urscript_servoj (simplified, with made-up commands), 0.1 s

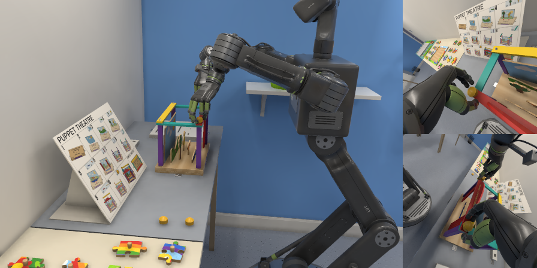R joints 102 65 -99 97 127 -72 -61, 441 -262 1027, -1 0 -100, 4 100 0, 37, tips 15 21 124, 23 73 125, 6 73 125, -10 40 66, -22 39 59. L joints 111 3 -106 96 89 -104 145, 442 8 1026, 1 0 -100, -55 -83 0, 37, tips 15 -21 124, 24 -73 126, 6 -73 125, -10 -41 65, -21 -39 60. Torso joints 429. Base. Camera 302 1310 1413, 10 -94 -32, -99 -11 2
right: servoj([1.7840, 1.1386, -1.7350, 1.6863, 2.2215, -1.2504, -1.0705])
right: rq_move(157)
right: set_thumb([0.015, 0.021, 0.124])
right: set_index([0.023, 0.073, 0.125])
right: set_middle([0.006, 0.073, 0.125])
right: set_ring([-0.010, 0.040, 0.066])
right: set_little([-0.022, 0.039, 0.059])
left: servoj([1.9459, 0.0465, -1.8537, 1.6824, 1.5494, -1.8115, 2.5267])
left: rq_move(156)
left: set_thumb([0.015, -0.021, 0.124])
left: set_index([0.024, -0.073, 0.126])
left: set_middle([0.006, -0.073, 0.125])
left: set_ring([-0.010, -0.041, 0.065])
left: set_little([-0.021, -0.039, 0.060])
set_torso([0.429])
set_base([0.000, 0.000, 0.0000])

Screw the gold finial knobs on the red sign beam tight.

right: servoj([1.7450, 1.0029, -1.7103, 1.5195, 2.2985, -1.5001, -1.4528])
right: rq_move(156)
right: set_index([0.024, 0.073, 0.125])
right: set_little([-0.021, 0.039, 0.059])
left: servoj([1.8922, -0.0303, -1.8392, 1.4622, 1.7106, -1.9534, 2.7954])
left: rq_move(157)
left: set_thumb([0.015, -0.021, 0.123])
left: set_index([0.024, -0.072, 0.126])
left: set_ring([-0.010, -0.041, 0.066])
set_torso([0.430])
set_base([0.000, 0.000, 0.0003])
